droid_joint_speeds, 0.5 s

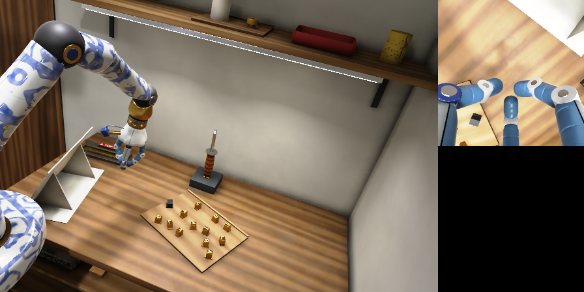R joints 12 37 13 95 0 59 -35, 515 13 155, -16 13 -98, 82 57 -6, 14, tips 0 -20 144, 11 6 142, -11 6 142. Torso joints 553. Base. Camera -107 -688 801, 75 43 -50, 57 -80 17

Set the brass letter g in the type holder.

[0.37, 0.21, 0.06, 0.10, -0.44, -0.47, -1.08, 0.79, 0.000, -0.011, 0.007, 0.020, 0.012, 0.011, -0.021, 0.012, 0.011, 0.000, 0.000, 0.000, 0.000]
